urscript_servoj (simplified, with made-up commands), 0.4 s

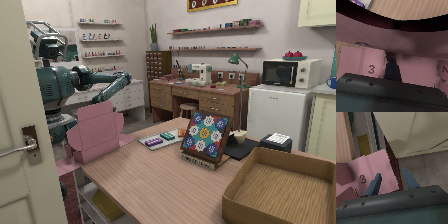R joints 98 60 -122 112 -118 52 -110, 480 -284 46, 39 2 -92, -9 -99 -6, 57. L joints 90 27 -105 99 64 -68 79, 522 75 78, 39 -2 -92, -2 -100 1, 0. Torso joints 357. Base. Camera 1536 -593 557, -63 72 -29, 76 65 -4
right: servoj([1.7046, 1.0508, -2.1277, 1.9564, -2.0628, 0.9070, -1.9209])
right: rq_move(122)
left: servoj([1.5662, 0.4633, -1.8328, 1.7217, 1.1208, -1.1924, 1.3802])
left: rq_move(255)
set_torso([0.357])
set_base([0.000, 0.000, 0.0000])

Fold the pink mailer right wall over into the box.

right: servoj([1.6378, 1.1425, -2.1488, 1.8731, -2.1189, 0.7700, -2.0091])
left: servoj([1.5397, 0.4566, -1.8478, 1.6935, 1.1203, -1.1732, 1.3693])
left: rq_move(254)
set_torso([0.356])
set_base([0.000, 0.000, 0.0003])
